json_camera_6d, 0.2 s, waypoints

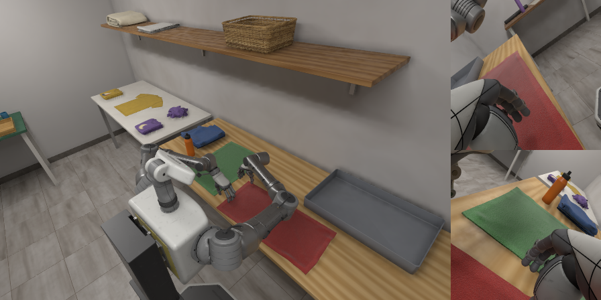R 129 183 1541, 9 81 58, -71 -36 61, 69, tips 12 9 134, 25 93 135, 7 94 135, -12 93 132. L -5 272 1440, 14 83 54, -70 -30 65, 69, tips 12 -9 134, 25 -94 135, 7 -93 135, -12 -94 131. Base. Camera 1131, -9 -81 -58
{"right": {"position": [0.129, 0.183, 1.541], "rotation": [-0.703, 0.467, -0.537, -0.706, -0.361, 0.610], "gripper": 0.069, "thumb": [0.012, 0.009, 0.134], "index": [0.025, 0.093, 0.135], "middle": [0.007, 0.094, 0.135], "ring": [-0.012, 0.093, 0.132]}, "left": {"position": [-0.005, 0.272, 1.440], "rotation": [-0.699, 0.470, -0.539, -0.700, -0.300, 0.648], "gripper": 0.069, "thumb": [0.012, -0.009, 0.134], "index": [0.025, -0.094, 0.135], "middle": [0.007, -0.093, 0.135], "ring": [-0.012, -0.094, 0.131]}, "base": [0.000, 0.000, 0.000]}

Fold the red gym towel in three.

{"right": {"position": [0.131, 0.200, 1.554], "rotation": [-0.703, 0.466, -0.537, -0.705, -0.355, 0.614], "gripper": 0.069, "thumb": [0.012, 0.008, 0.134], "index": [0.025, 0.094, 0.135], "middle": [0.007, 0.093, 0.135], "ring": [-0.012, 0.094, 0.132]}, "left": {"position": [-0.003, 0.289, 1.453], "rotation": [-0.700, 0.467, -0.540, -0.700, -0.296, 0.650], "gripper": 0.069, "thumb": [0.012, -0.009, 0.134], "index": [0.025, -0.093, 0.135], "middle": [0.007, -0.093, 0.135], "ring": [-0.012, -0.094, 0.131]}, "base": [0.000, 0.000, 0.000]}
